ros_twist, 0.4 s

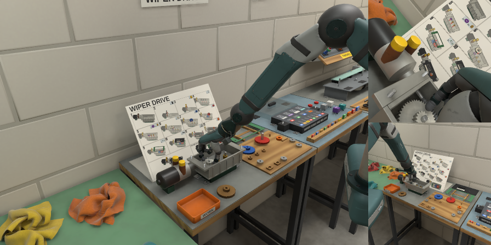R 162 621 922, 0 1 -100, 18 98 1, 19, tips 15 23 124, 15 71 125, 6 43 73. Base. Camera -648 315 1472, 82 40 -41, 43 -90 -4

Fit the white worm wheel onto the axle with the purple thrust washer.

twist: {linear: {x: 0.096, y: -0.040, z: 0.069}, angular: {x: 0.00, y: 0.00, z: -0.18}}
gripper: {position: 0.017}
thumb: {thumb_x: -0.003, thumb_y: -0.011, thumb_z: 0.002}
index: {index_x: -0.001, index_y: 0.006, index_z: 0.002}
middle: {middle_x: 0.000, middle_y: 0.001, middle_z: 0.001}
cmd_vel: {linear: {x: 0.000, y: 0.000}, angular: {z: 0.000}}
